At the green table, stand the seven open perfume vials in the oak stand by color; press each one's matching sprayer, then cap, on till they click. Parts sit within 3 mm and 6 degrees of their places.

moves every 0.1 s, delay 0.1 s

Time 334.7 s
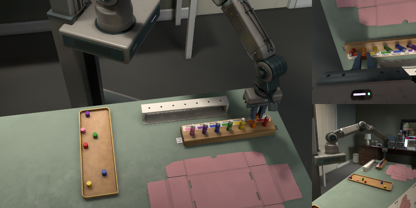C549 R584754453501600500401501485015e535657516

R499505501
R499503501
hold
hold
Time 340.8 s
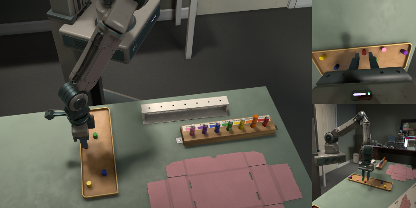C549 R436767435499600500485500599028e480646478

R500512500
R500505500
hold
hold
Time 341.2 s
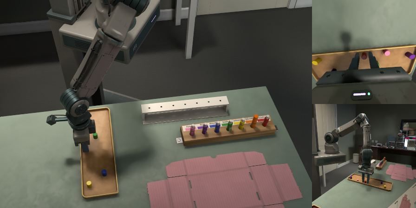C549 R436772435499600500485500599028e479648477

R500499501500500500472
hold
R500500500
hold
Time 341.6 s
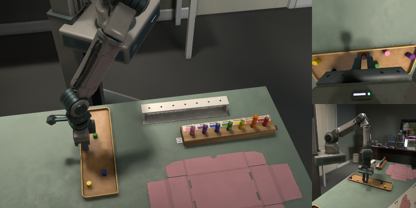C549 R436772435499600500485500599015e480648477

R501498500
R501487500
R503473500
R510459501500498500500e515476519
R518453503500495500500
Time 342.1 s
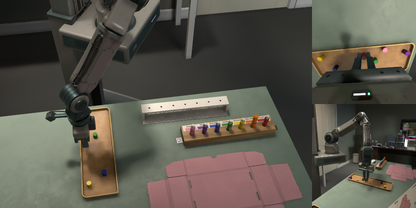C549 R438762435499600500484500599015e482642481

R531456504500491500500
R541465506500489500500
R550479506500487500500
R555490507500485500500
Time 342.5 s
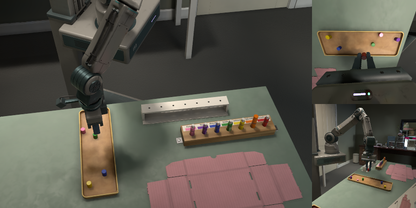C549 R453748437500600499470501596015e491632493

R557497507501484500500
R557499507501484500500
R557500507500484500500
R557500507500483500500
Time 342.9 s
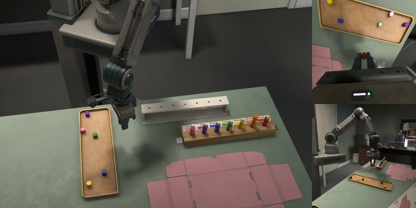C549 R479747440499600500447500585015e500629501

R557500507500483500500
R558500507500483500500e523502518
R558500507500483499500e522504518
R557500508500483499500e520504516
